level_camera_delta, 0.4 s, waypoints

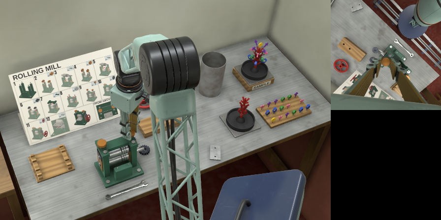R -68 1411 1170, 0 100 0, -50 0 -86, 32. Base. Camera 1611, 3 74 67, 100 -4 0

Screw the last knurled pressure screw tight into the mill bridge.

R501499499500559500510 B500500500
